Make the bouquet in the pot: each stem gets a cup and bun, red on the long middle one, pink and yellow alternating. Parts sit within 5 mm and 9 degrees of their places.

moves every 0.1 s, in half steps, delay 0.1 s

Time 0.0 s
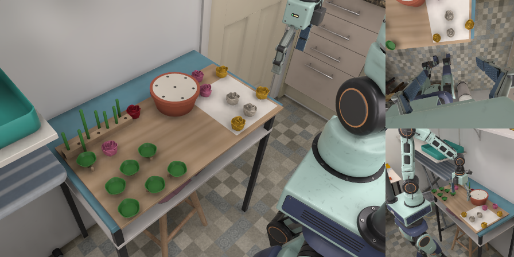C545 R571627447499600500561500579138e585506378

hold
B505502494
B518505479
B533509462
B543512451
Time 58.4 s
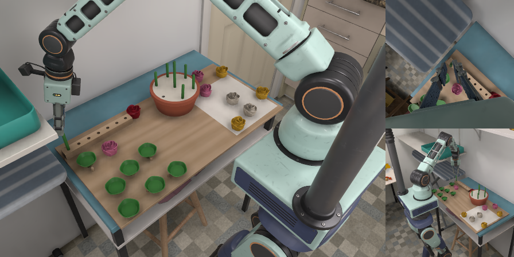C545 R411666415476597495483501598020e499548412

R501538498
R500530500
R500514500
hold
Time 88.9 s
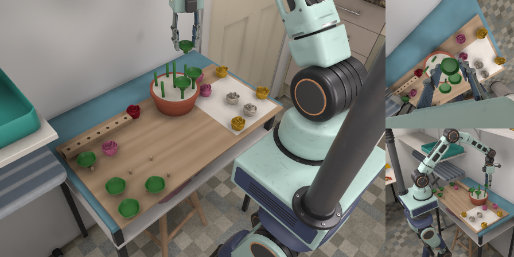C545 R498645496500600500593500535051e534531429

R499536479
R500534487
R500526496
R500522500
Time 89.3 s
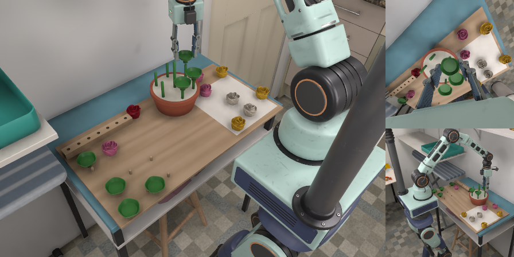C545 R498652492500600500593500535051e532531429

R502520501
R500524500
R501528498
R501530498
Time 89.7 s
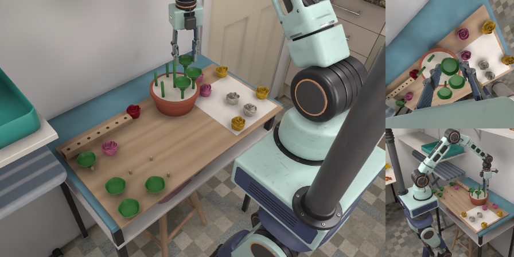C545 R498656492500600500594500535051e531533431

R501526498
R503522499
hold
hold
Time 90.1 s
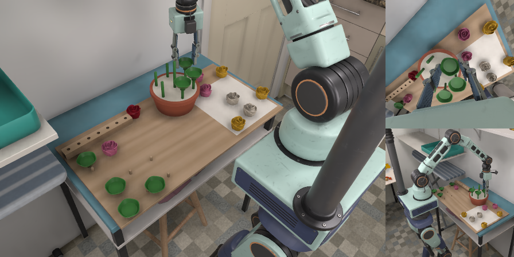C545 R498659492500600501594500535051e531535432

hold
R501512498
R501506498498500499513
R501504498
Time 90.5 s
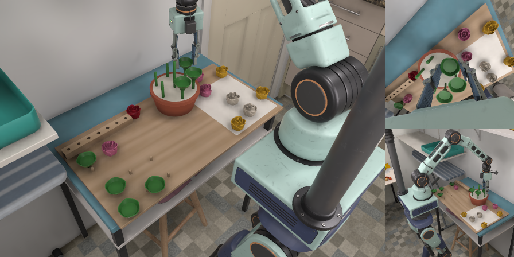C545 R498659492500600501594500535051e531535432

hold
hold
R502496501
R500486500
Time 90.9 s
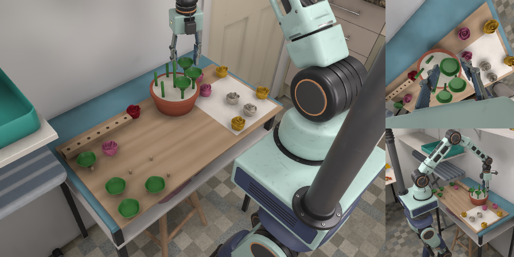C545 R498659492500600500594500535064e531535432

R500472500
R500452500
R501436498500498500500
R497438488500496500500
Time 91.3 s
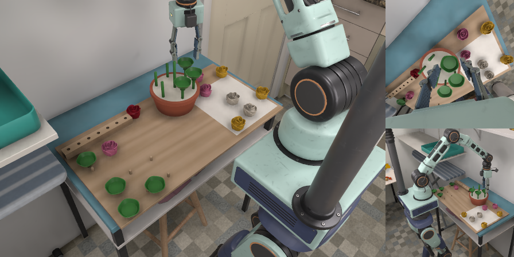C545 R498652492500600500594500535064e532532430

R493448472500492500504
R489466441498490499500
R484484414498488499500
R481500402500488500500
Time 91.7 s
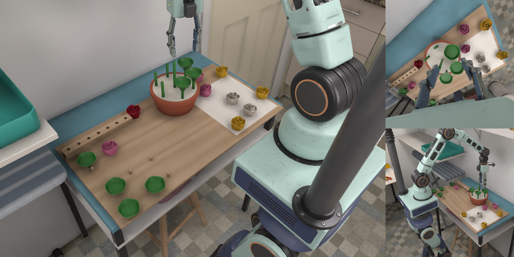C545 R497642485500600500592500540068e535525422

R482510400500488500500
R481516397498490499500
R482520400498490499500
R482526400498490499500
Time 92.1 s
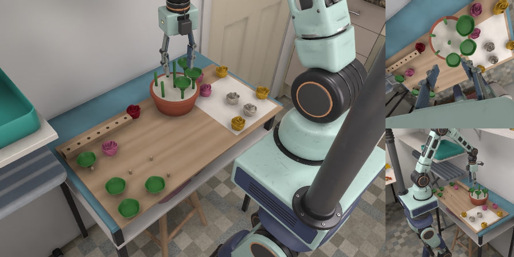C545 R492644460500600500587500549068e536518411

R483528403500492500500
R482530400500490500500
R481530402497490501500
R483534403497490501500
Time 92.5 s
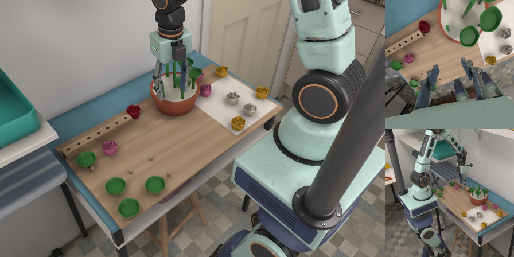C545 R489651439500600501583500555068e535516403

R483536403498492499500
R483538403500492500500
R482540404500490500500
R483540407499490502500
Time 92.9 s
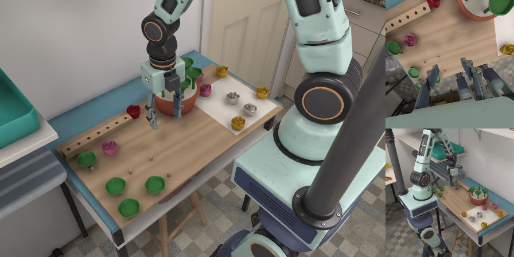C545 R485659417500600501580499561068e530516397

R483544407497490501500
R483548407498490499500
R483550412500490500500
R485552421499490502500
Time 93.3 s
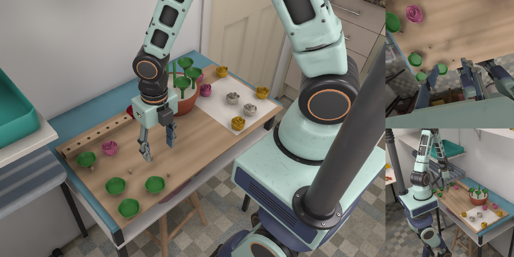C545 R481669397501600500575499567068e520520390

R490552435499490502500
R493544459499492502500
R497530479497494501500
R499514493
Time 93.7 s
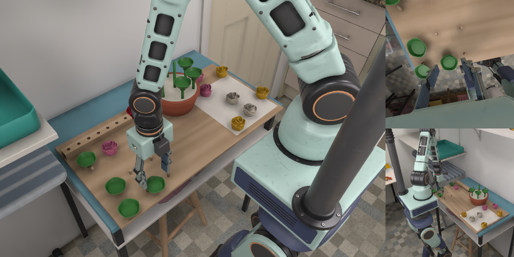C545 R479679385500600501571499571068e510527383

hold
R500500500500500500500
hold
hold
R500506500
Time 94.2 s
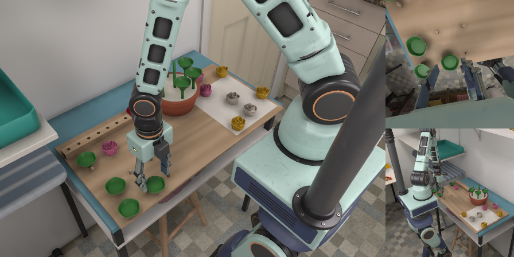C545 R479680384500600500570500572068e508528383

R500514500
R502524501
R502530501
R500528500
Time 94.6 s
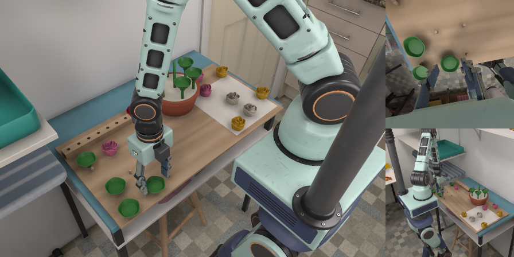C545 R479684384500600500570500572068e506530383

R498518499
R501508498
R500502500
hold
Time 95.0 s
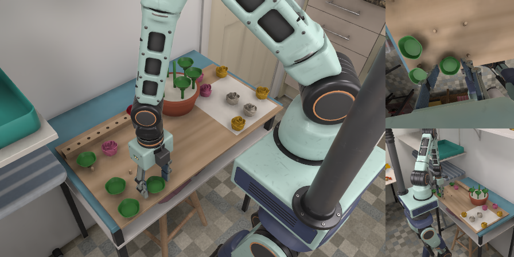C545 R479688384500600500570500572068e503533383

R500500500500500500477
hold
hold
hold
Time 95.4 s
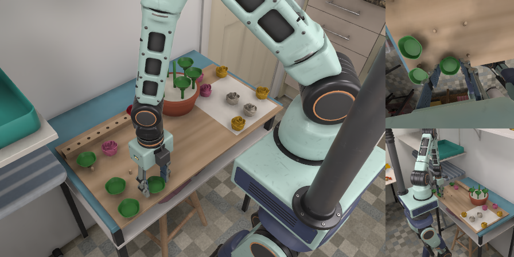C545 R479688384500600500570500572055e502534383

hold
hold
R500498500
R500486500
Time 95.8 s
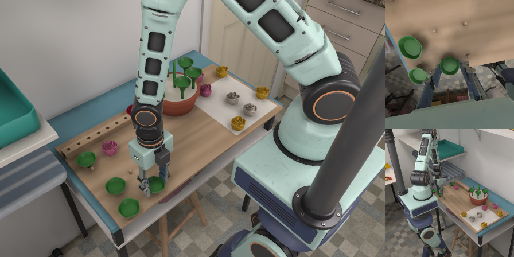C545 R479688384500600500570500572051e503533383

R499472502
R501458512
R500448527
R500440551500498500500
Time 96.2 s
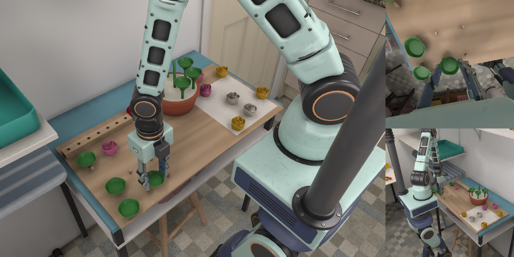C545 R479681386500600500570500572051e507529384

R500438573
R501440589
R500444596
R500450596501498498500
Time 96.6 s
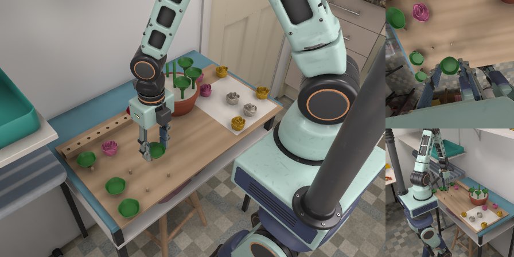C545 R480667402499600500569501573051e519521392

R499454598
R499456602
R499456602
R500460600
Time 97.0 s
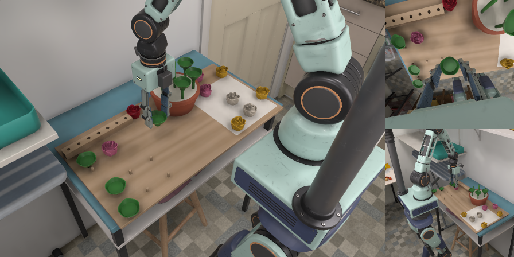C545 R479657424500600500568500573051e528518401

R499462602
R499466602500498500500
R499466602
R500466605
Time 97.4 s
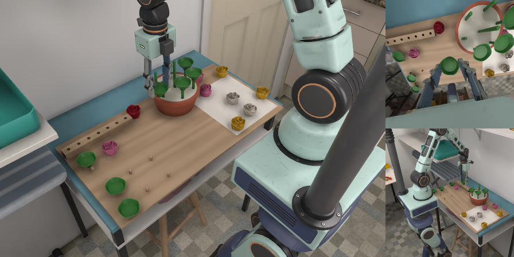C545 R479648447500600499567501574051e531519408

R500470605e507520546
R499474606
R501478607502498501500
R499482606
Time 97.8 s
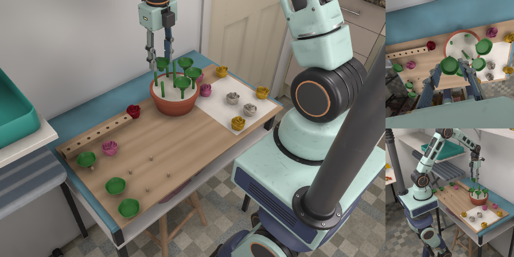C545 R479642470500600499567501574051e532524418

R500488605
R499500598503498499500
R501514585
R501522554
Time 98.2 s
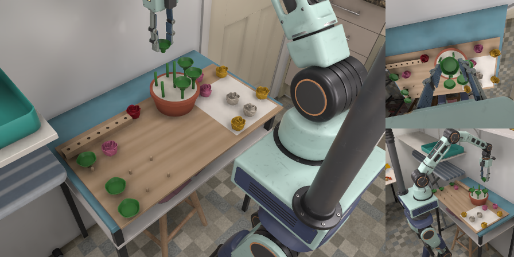C545 R479640492500600499566500575051e531533430

R501524525
R499514506
hold
hold
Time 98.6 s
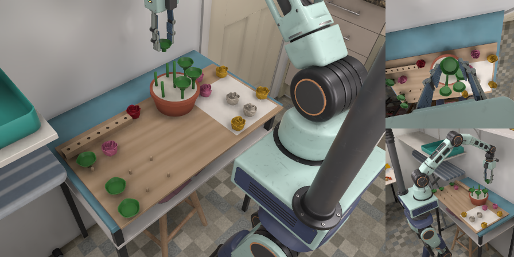C545 R479644497500600500566500575051e529538435

hold
R504510491
R508520484
R511530478
R511534481
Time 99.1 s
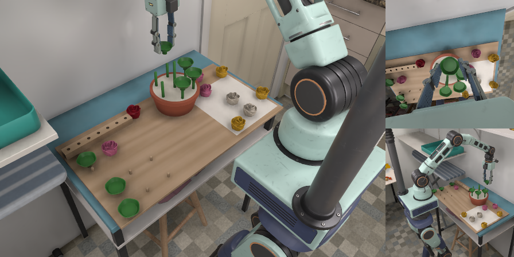C545 R480645496500600500566500575051e529538434

R508534488
R503528495
R501524498
R500520500
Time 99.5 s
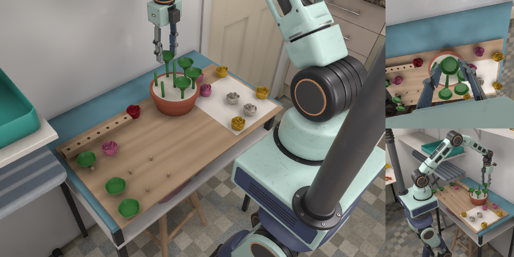C545 R482653493500600500566500575051e529538434

R500522500
R500528500
R500530500
R500526500
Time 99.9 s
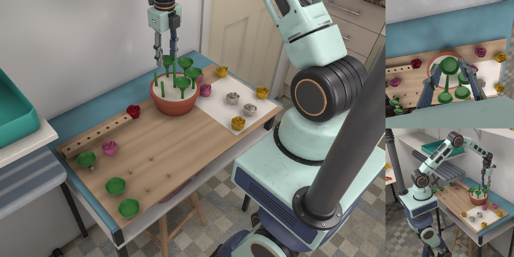C545 R482657493500600500566500575051e528540436

R501524498
R503524499498500499504
hold
hold
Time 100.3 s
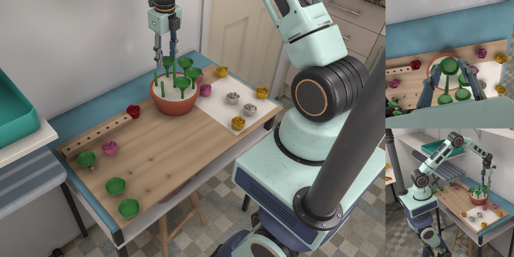C545 R482659493499600501566499575051e528541436

hold
hold
R502510496
R502504496498498499512
R502502496
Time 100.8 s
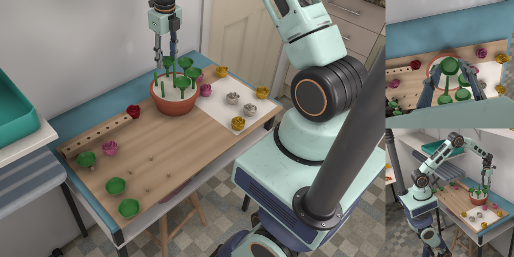C545 R482659493499600501566500575051e528541436

R501502498498500499500
hold
R500498500
R500486500
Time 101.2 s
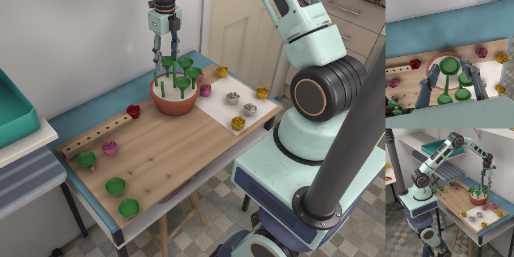C545 R482659493500600500566500575064e528541436

R498472499
R489458486
R478452467500498500505
R464464442
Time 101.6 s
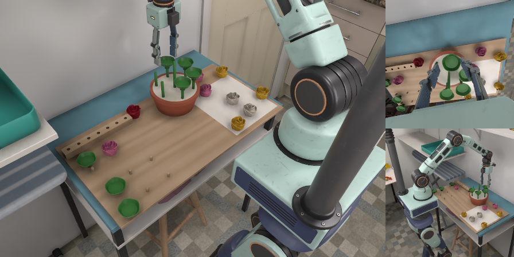C545 R480652490500600500566500576064e529538434

R451482423
R444498410500498500500
R442508409
R444514410
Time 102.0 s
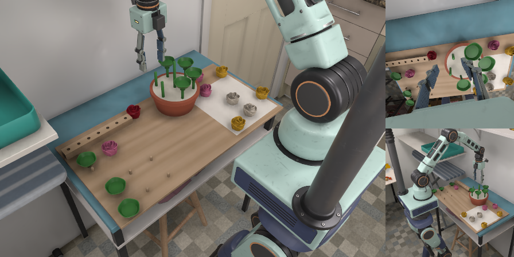C545 R471649476500600500565500576069e526532425

R445518413500498500500
R444522410
R445524413
R445530411498498499500
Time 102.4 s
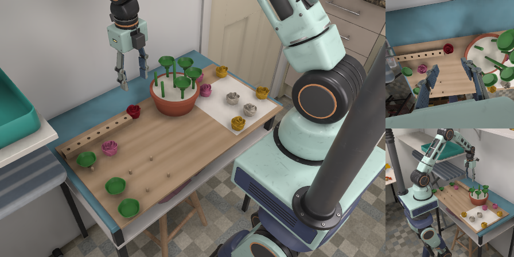C545 R458653454500600501564499577069e518532417

R446530414
R445532416499498502500
R446534414
R448538415
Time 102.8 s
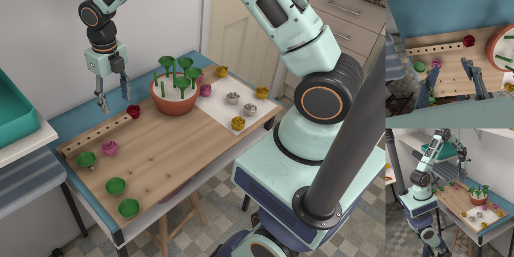C545 R446660435500600500563500578069e510535410

R446540418500498500500
R448542419
R450546420499498502500
R455550427
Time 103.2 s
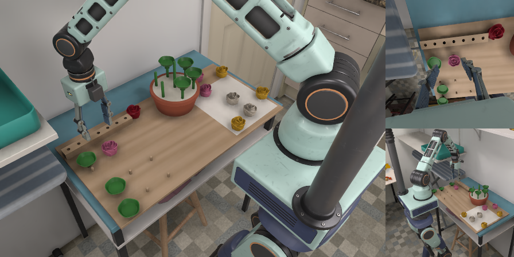C545 R436668419501600500562499578069e500542402

R461552439499498502500
R475544461
R489530481
R498514495
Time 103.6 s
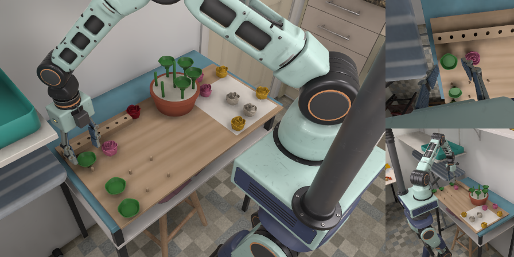C545 R427679405500600500561500579069e492551396

R498504499
hold
hold
R499506502
R499514502502498501500
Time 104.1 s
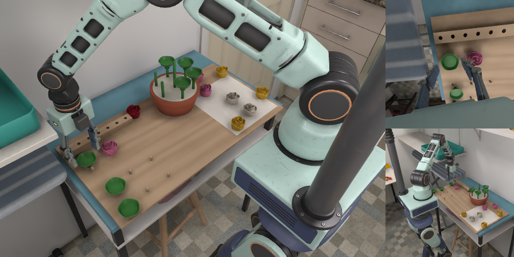C545 R427680405500600500561500579069e491552396

R498524504
R499530502
R499528502
R498518499
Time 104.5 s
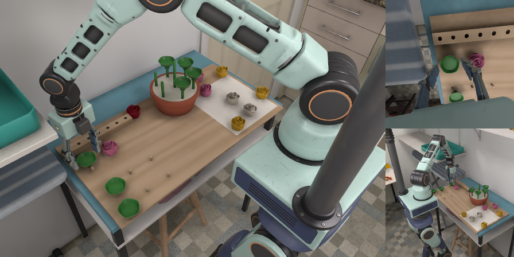C545 R427684405500600500560500580069e490555396

R501510498
hold
R500500500
R500498500500500500477
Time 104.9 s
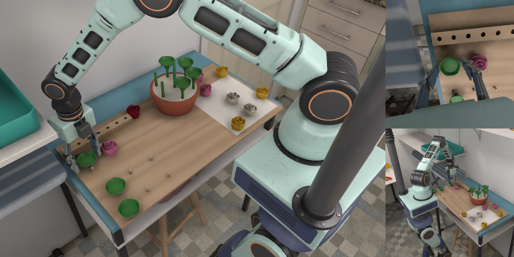C545 R427688405500600500560500580069e489557396

R500500500
hold
hold
hold
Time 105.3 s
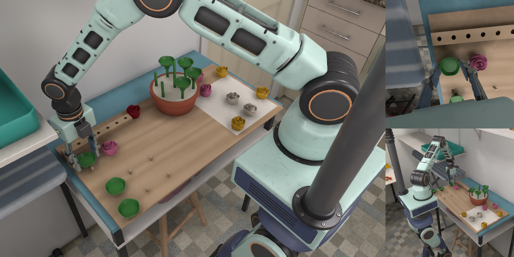C545 R427688405500600500560500580055e489557396

hold
R500498500
R500488500
R501472503500500500493
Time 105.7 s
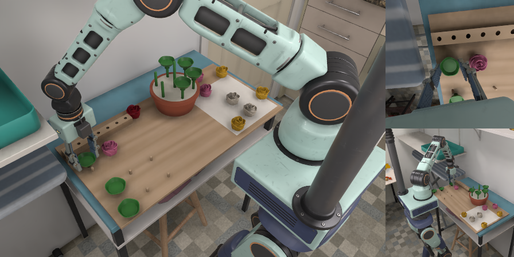C545 R427688405500600500560500580052e489557396

R505450509500492500504
R512434521498484499500
R522426542499478497500
R533426560499476497500
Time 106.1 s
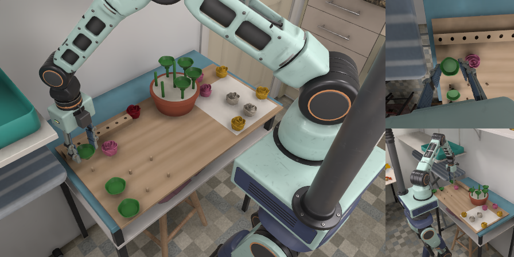C545 R428678407499600500556500583052e493550397

R539430570498474499500
R542438574500476500500
R542442578501476498500
R544446579499476497500
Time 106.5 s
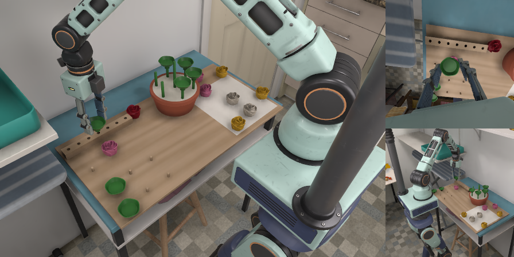C545 R436662422499600500539500592052e504539406

R546450585498476499500
R546454585500478500500
R546456583500476500500
R547458585501476498500
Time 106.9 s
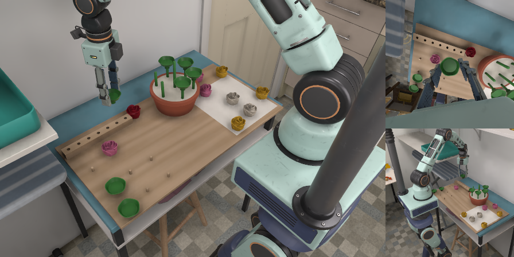C545 R444652438499600500524500597052e514533414

R546462587501476498500
R546466587500474500500
R549470591500472500500
R550478589500472500500
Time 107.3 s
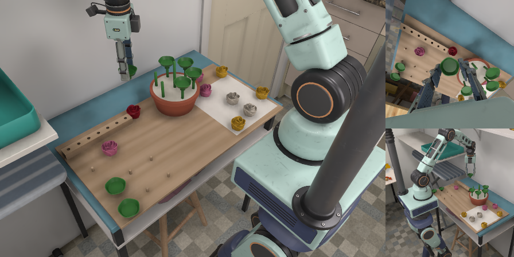C545 R455643456500600500505500600052e523531421

R546496585501470498500
R539510570501472498500
R524520543500478500500
R512522521500484500500
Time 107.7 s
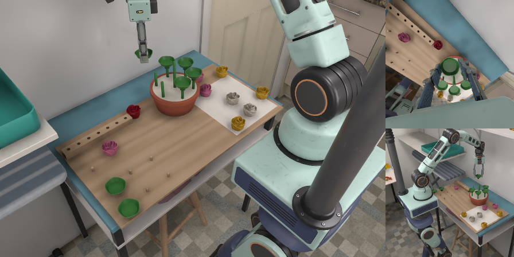C545 R465640475500600500483500599052e529533429

R504516506
hold
R500500500502500501500
hold
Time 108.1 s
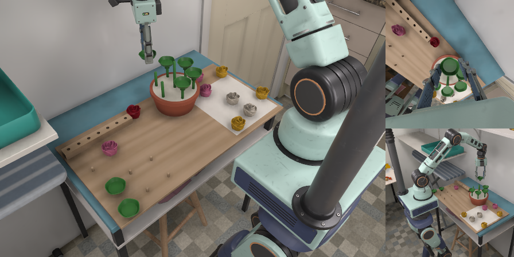C545 R468644480500600500474500597052e529535432

hold
R510508498
R519518498
R525530499
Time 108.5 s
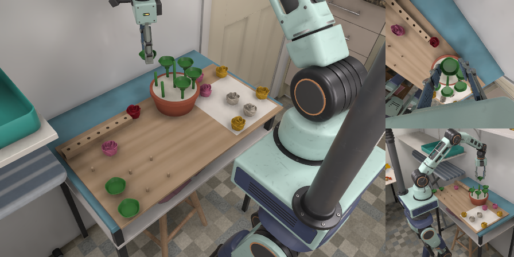C545 R468645480500600500474500597052e530535432

R523536498
R514534498
R505528498
R501522498
